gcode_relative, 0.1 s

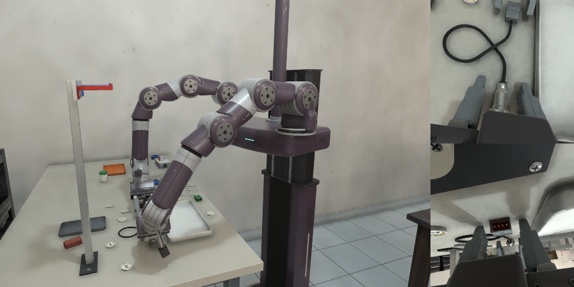R 449 -171 20, 19 69 -70, -96 27 -1, 45. L 491 -19 22, -19 -70 -68, -97 26 0, 45. Base. Camera 810 797 513, -56 -80 -22, -82 58 0

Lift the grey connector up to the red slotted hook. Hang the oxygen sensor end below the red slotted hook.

T1 G91 G1 X0.0 Y0.0 Z0.0 A0.0 B0.0 C0.0 S5.0
T2 G91 G1 X0.1 Y0.4 Z-0.3 A0.0 B0.0 C0.0 S5.0
